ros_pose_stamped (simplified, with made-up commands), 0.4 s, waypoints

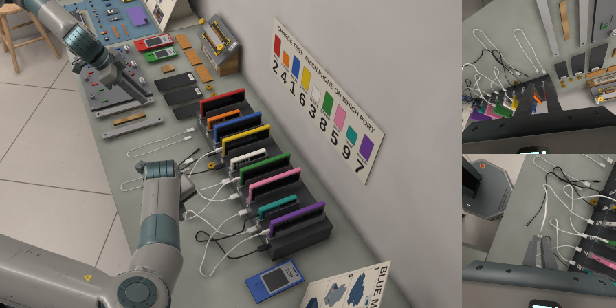R 548 -165 136, 9 19 -98, 96 25 13, 11. L 588 267 211, 51 -14 -85, 26 97 0, 26. Base. Camera 435 -801 1122, 26 60 -75, 92 -40 0
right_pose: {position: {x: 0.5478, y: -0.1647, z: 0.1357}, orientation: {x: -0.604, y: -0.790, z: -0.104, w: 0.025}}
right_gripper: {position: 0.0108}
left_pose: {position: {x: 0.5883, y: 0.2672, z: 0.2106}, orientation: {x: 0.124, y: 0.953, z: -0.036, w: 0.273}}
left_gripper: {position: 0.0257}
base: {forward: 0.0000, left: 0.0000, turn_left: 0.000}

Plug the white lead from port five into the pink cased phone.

right_pose: {position: {x: 0.5980, y: -0.1682, z: 0.1482}, orientation: {x: -0.474, y: -0.801, z: -0.365, w: -0.009}}
right_gripper: {position: 0.0000}
left_pose: {position: {x: 0.5883, y: 0.2670, z: 0.2106}, orientation: {x: 0.124, y: 0.953, z: -0.036, w: 0.273}}
